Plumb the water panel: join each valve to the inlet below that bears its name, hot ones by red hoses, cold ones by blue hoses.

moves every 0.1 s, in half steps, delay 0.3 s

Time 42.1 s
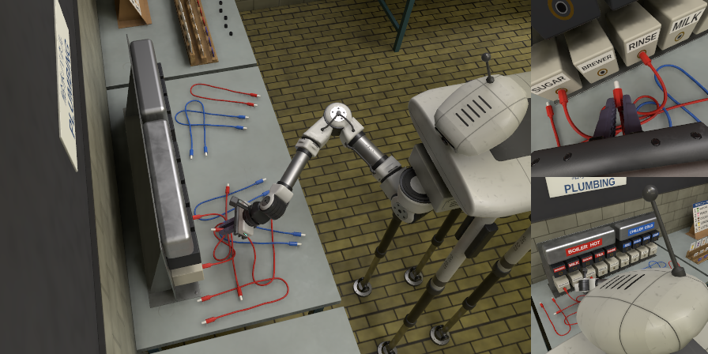C555 R472887458429570493490500600012e567822531

R477526493500492500500
R488516496
hold
hold
hold
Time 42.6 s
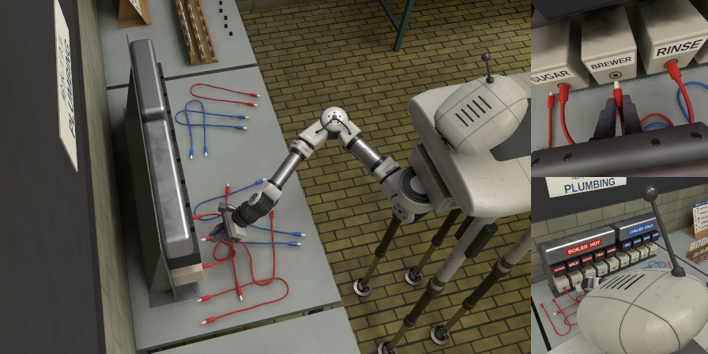C555 R465894455430569481474500596012e564827530

R494502500
R489504497500498500500
R484502497
R484500497
R486502496
R488504496
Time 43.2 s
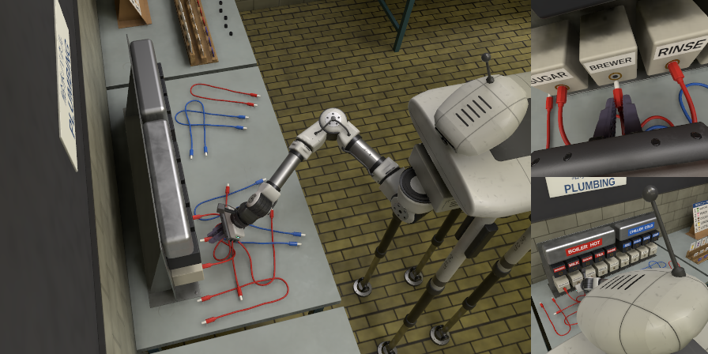C555 R464895454431569481473500596012e563827529

R486502496
R482500496
hold
hold
hold
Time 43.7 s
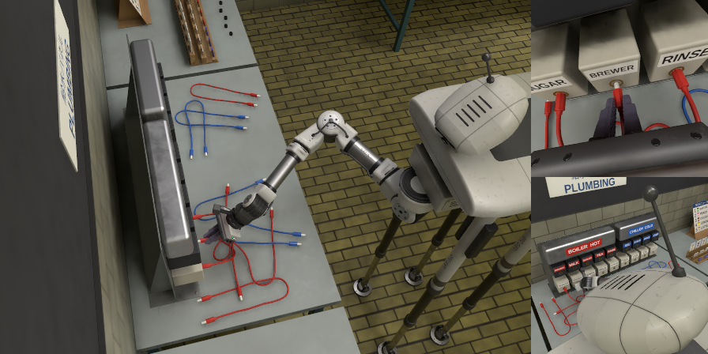C555 R461895453431569481473500596012e561828527

hold
R491500497
R486500496
R482500496
R479500494
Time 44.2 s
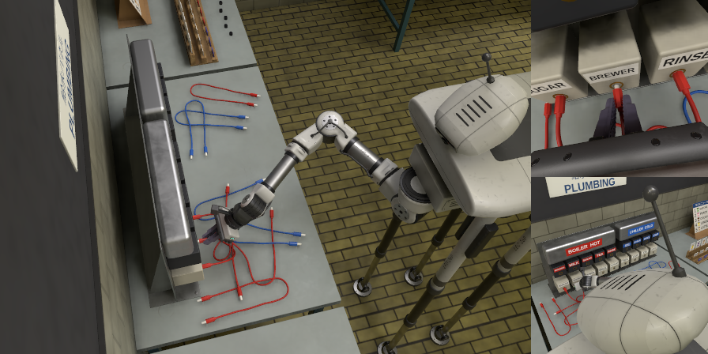C555 R460895453431570481473500596012e561827527

R475500494
R470500493
R466500492
R463502491e484506484
R461502490
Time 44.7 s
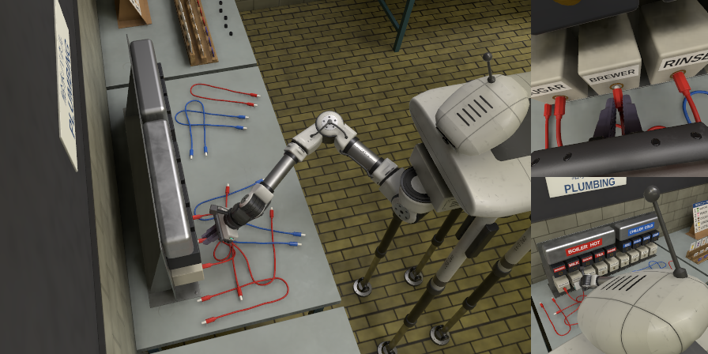C555 R459895453432571481473500596013e560827526

R496506499500500500500
hold
hold
hold
hold
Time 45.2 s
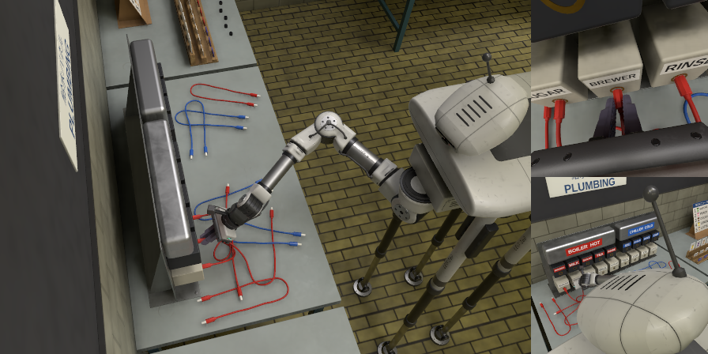C555 R458895453433572481473500596012e559826525

hold
R504506501
R509506501
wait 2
R509508503499500503500
R509508501497500505500
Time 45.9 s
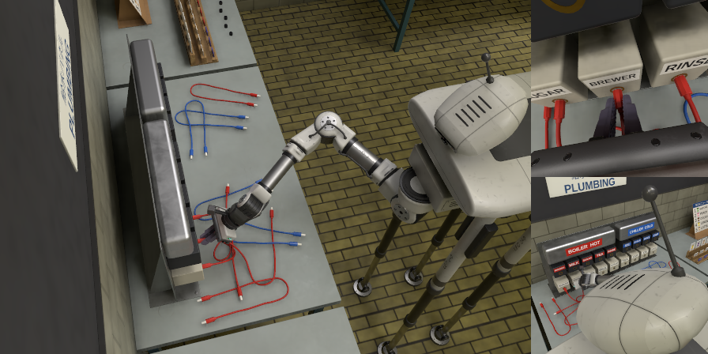C555 R458895453432571481473500596012e559826525

R504508501497500505500
R497508499
hold
hold
R497508499
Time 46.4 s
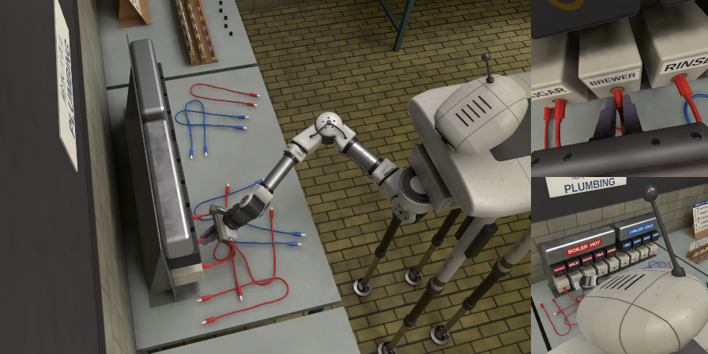C555 R458895453430569481473500596012e560828526

R493508498
R488508496
R484508495
R479510494
R475510494
R470510493
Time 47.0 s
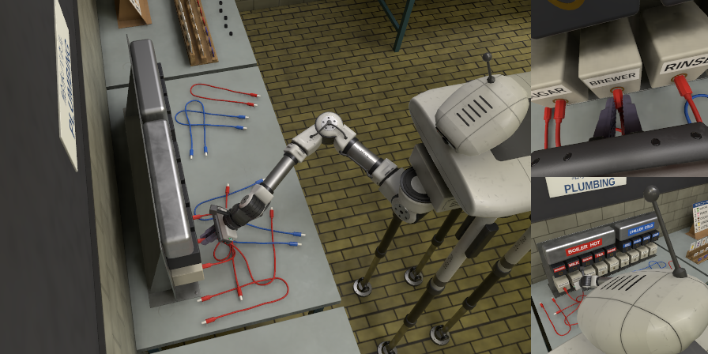C555 R458895453430569481473500596012e560828526

R465510490
R463510489
R496508499501500502500
hold
hold
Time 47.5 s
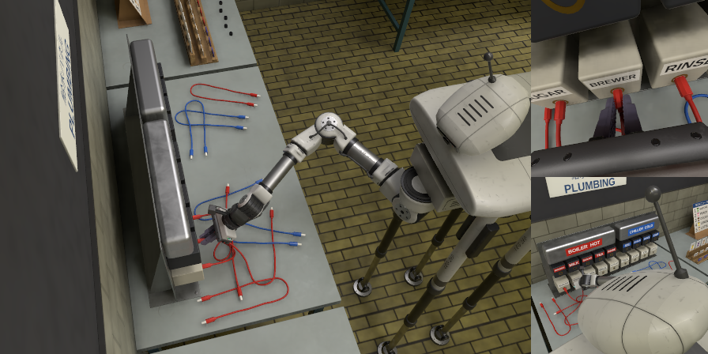C555 R458895453431570481474500596012e559828525

hold
hold
hold
R497508499499498503500
R502508499
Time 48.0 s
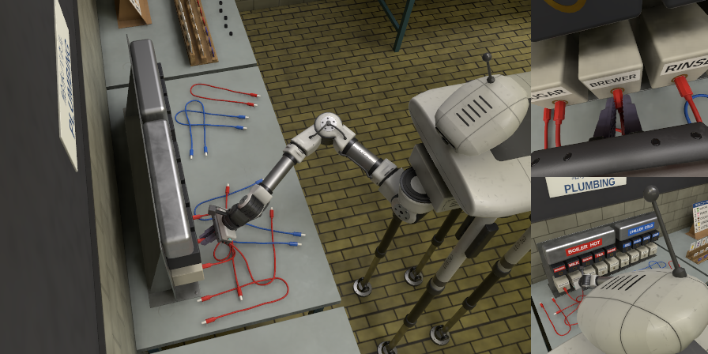C555 R458895453431570481474500596012e559828526

hold
R503508501
hold
hold
R500500500500500500500
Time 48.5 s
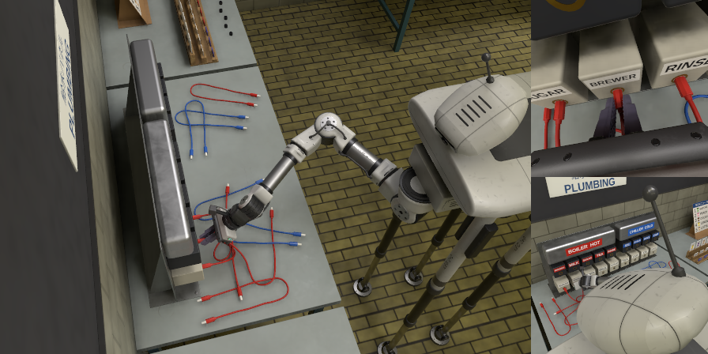C555 R458895453430569481473500596012e560829526

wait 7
R500500500500500500518
hold
hold
hold
hold
hold
R504496501
R520484504500498500500
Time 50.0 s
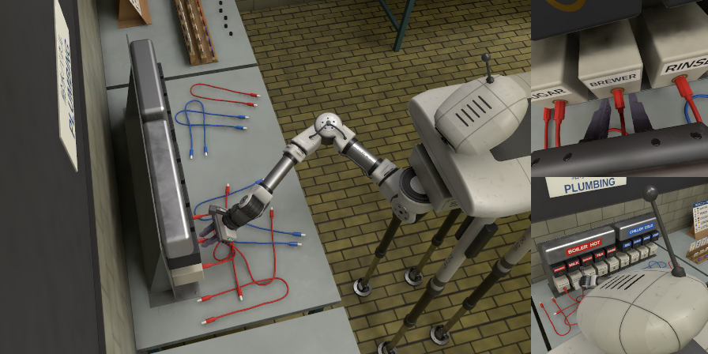C555 R458895453430569481473500596030e560828526

R537472509498494501500
R545468508500480500500
R544470506501466497500
R543476503501456497500
R541482503501452497500e538466519
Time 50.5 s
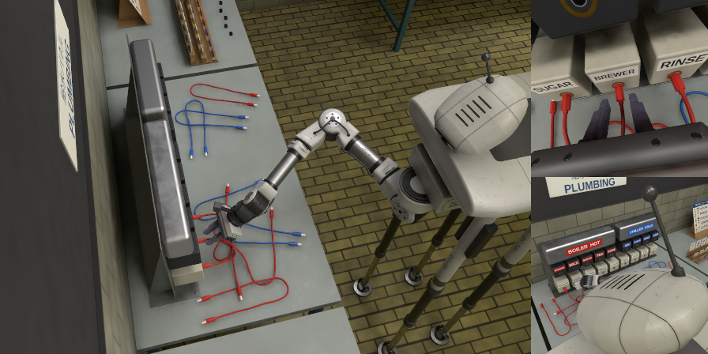C555 R464890454431569476468500595030e565824530

R541484503501448497500e537520534
R543484503501446497500e536568545
R551488502501442497500e531590542
R559490501501438497500e523592530
R568490501501434497500e518584522
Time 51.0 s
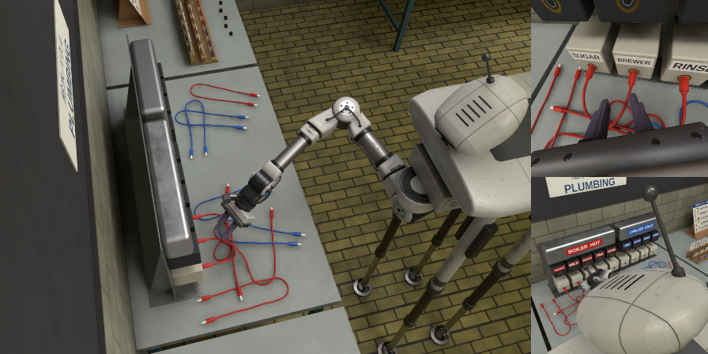C555 R475885455449571451431500573030e575823538

R571494500504432499500
R572496502504432499500
R574500501504432499500
R572502502504432499500
R572504502504432499500
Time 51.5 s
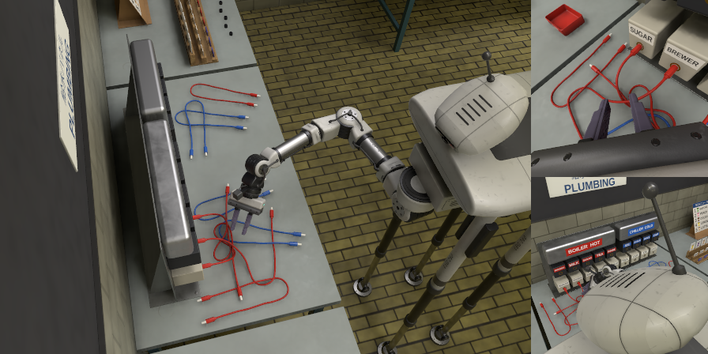C555 R492882455483572432403500524030e579842543

R572506502504432499500
R570508502506432498500
R566510503506434500500
R564512504504434501500
R560514503504432501500
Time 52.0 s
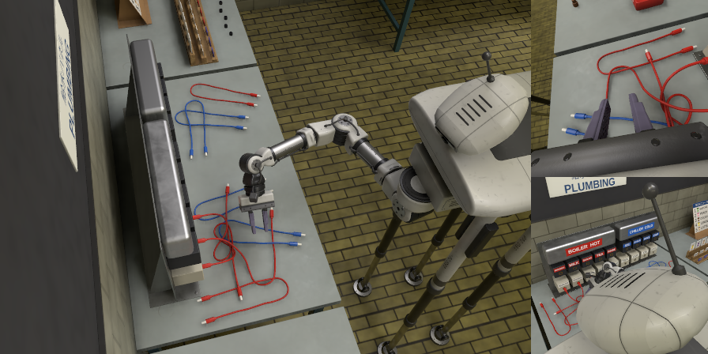C555 R512882456527574438409500459030e574846540

R554514503504432499500
R547514503503434501500e463484472
R542516505503434501500
R538520506503434501500
R529528505503436501500
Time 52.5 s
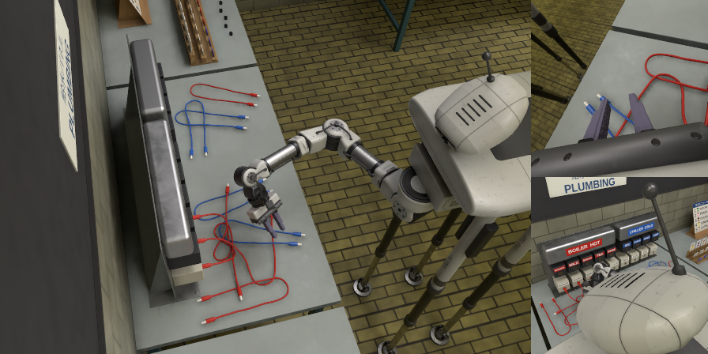C555 R525885457554575462442500418030e566846534

R522540503503442501500e465398459
R514546504501452502500e467386458
R507544508501464504500e476434466
R505544503500478500500e483502480
R500532500500490500500
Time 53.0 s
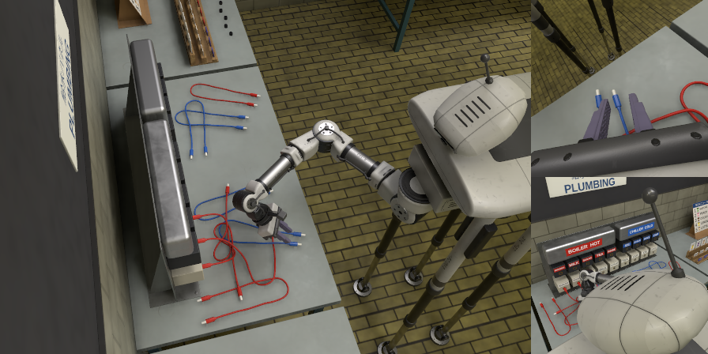C555 R533895459564576497495500400030e558832525

R500516500
R500504500
R500500500501500502500
hold
hold
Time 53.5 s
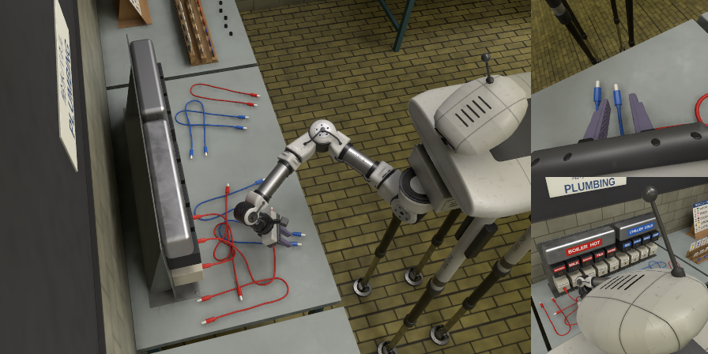C555 R533900459564576502502500400030e555833522

R510516505500502500500
R520534510498506501500
R523544511
R518540509500504500500
R509534503
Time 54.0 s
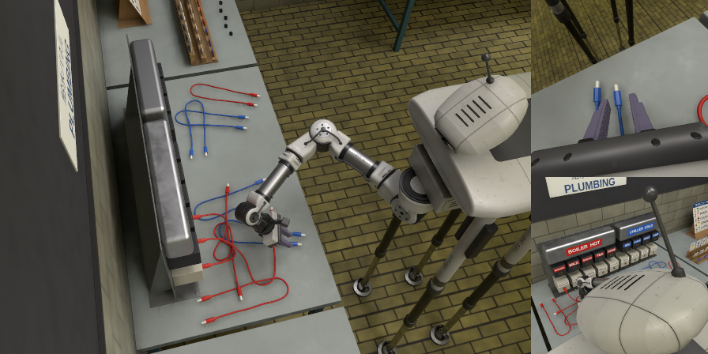C555 R535904460564577501501500400030e557834524

R503526501500502500500
R500514500
hold
hold
R500510500500500500470
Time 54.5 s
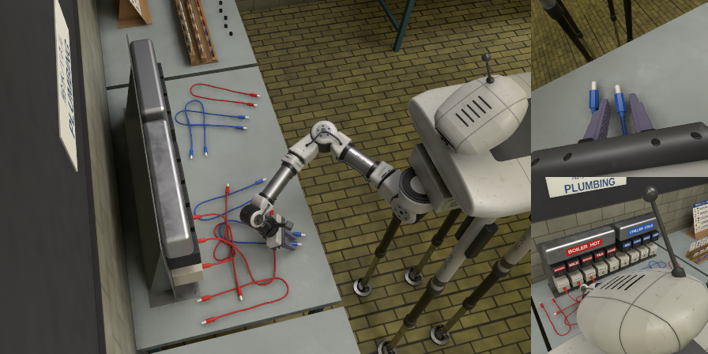C555 R537910461564577499499500400030e558838526

hold
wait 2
R500510500
hold
R500494500
R498466501
